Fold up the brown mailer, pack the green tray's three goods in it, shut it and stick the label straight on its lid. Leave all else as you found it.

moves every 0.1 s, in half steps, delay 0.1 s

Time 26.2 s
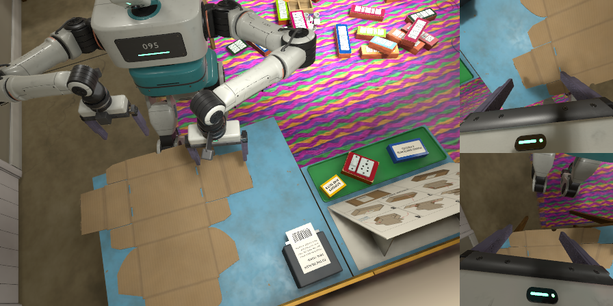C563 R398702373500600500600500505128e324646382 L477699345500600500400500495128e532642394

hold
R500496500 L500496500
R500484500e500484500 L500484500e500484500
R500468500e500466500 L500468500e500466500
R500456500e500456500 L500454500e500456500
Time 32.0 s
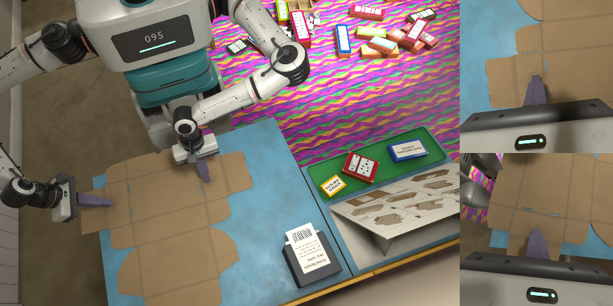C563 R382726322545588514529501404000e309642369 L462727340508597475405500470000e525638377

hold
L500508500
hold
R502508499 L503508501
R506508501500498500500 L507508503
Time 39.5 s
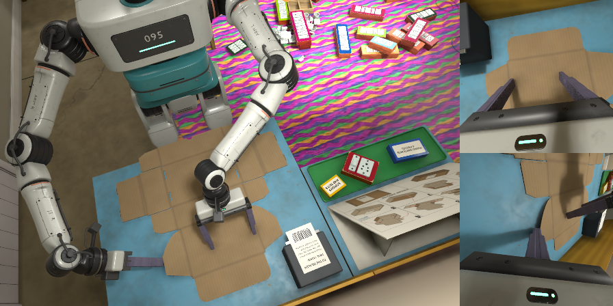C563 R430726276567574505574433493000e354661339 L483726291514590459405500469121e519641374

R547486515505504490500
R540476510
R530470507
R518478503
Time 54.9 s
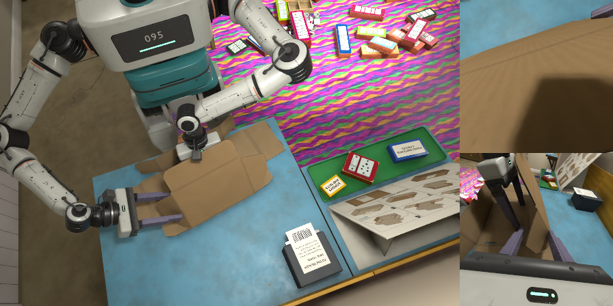C563 R443713314582553524531494405062e334661348 L465726340510595471406500467120e527637378

hold
R508530531512490507494
hold
R507530533512488507494
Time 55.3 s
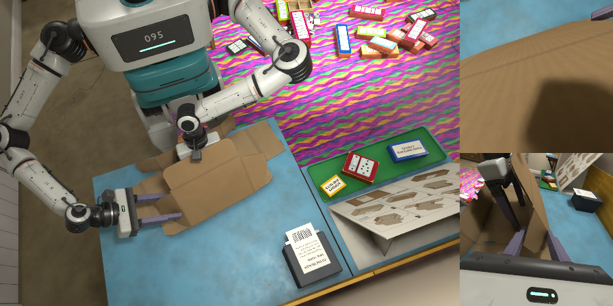C563 R443712314582552524531494405054e334661348 L465726340510595471405500468121e527637378

hold
R505530534513488506494
hold
R505530534513488506504
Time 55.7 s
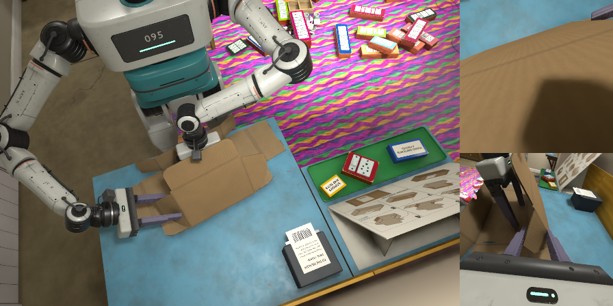C563 R443712314582552523531494405052e334661348 L465726340510595471405500468121e527637378

hold
R507530536513486506504
R507530536513486506529
hold
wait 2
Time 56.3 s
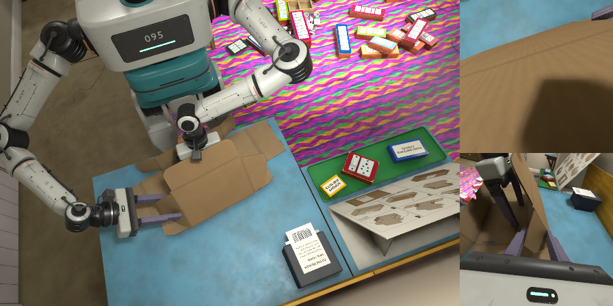C563 R443712314582553523530494405050e334661348 L465726340510595471405500468121e527637378

hold
hold
R515516516
R525516505513486506500
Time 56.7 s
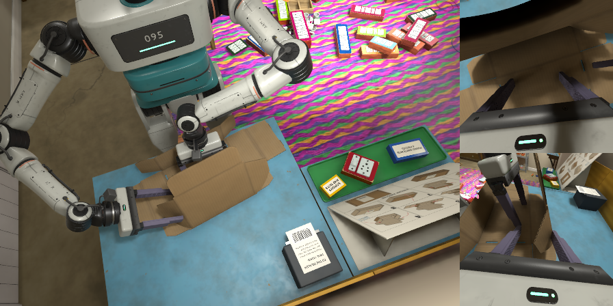C563 R442714315581553525532497405080e335661348 L465726340510595471405500468121e527637378

R533514493516484506500
R537514483516484506500
R536510479515486505500
R536506479512488504500
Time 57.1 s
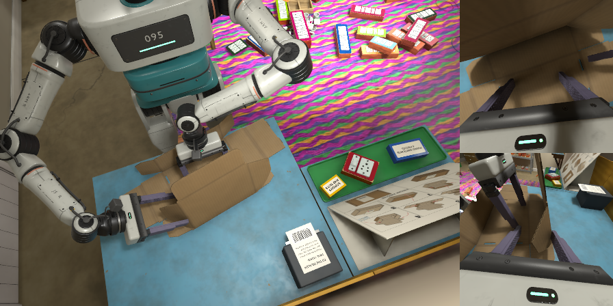C563 R447715311577553534537505407080e348662342 L465726339510595471405500467120e527637378

R536504479510488505500
R532500475510488505500
R526500469510492505500
R524500468509494504500
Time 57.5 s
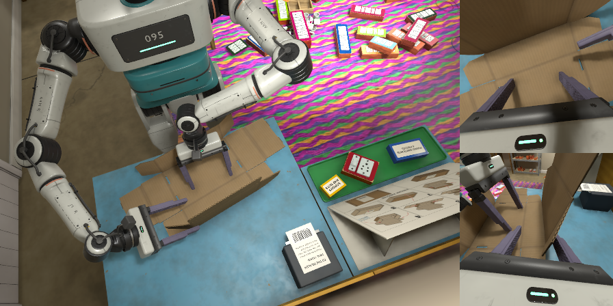C563 R454714307573553544544513411080e367662337 L465726339510595471406500467120e527637377

R520502475507496503500
R510502486
hold
hold
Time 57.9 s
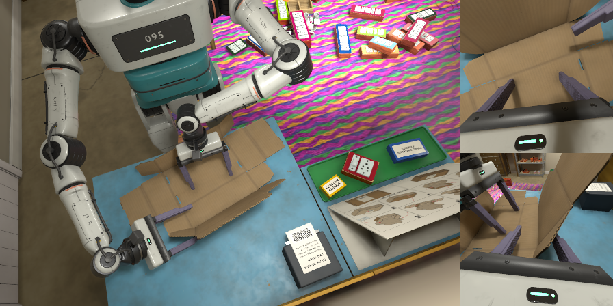C563 R457714303571552548546517413080e378661336 L465726339510595470406500467120e527637377

hold
hold
hold
R500504496
hold
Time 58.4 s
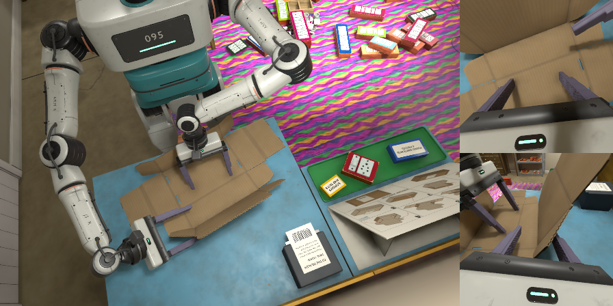C563 R457714303571552547546517413080e378661336 L465726339510595470405500467120e527637377

hold
R503512498494496494494
R507522500487494487500
R510526501485494484500
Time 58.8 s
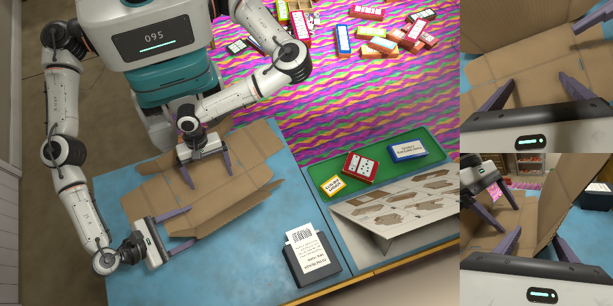C563 R458716303572551547548511413080e378662337 L465726339510595470405500467120e526637377

R507524500488496484500
R507514500495498492494
R502508499
R501502497500500500494
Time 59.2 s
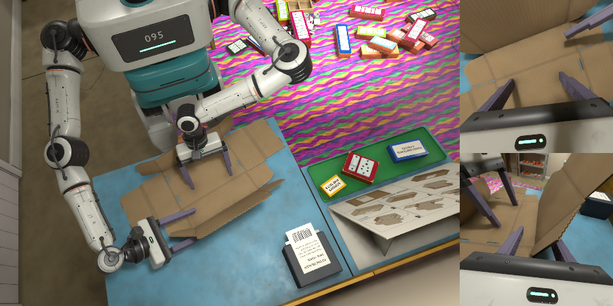C563 R459719303575548545551502414068e378665338 L465726339510595470405500467120e527637377

hold
R501504497500500500494
R501504497
R501502497500500500494
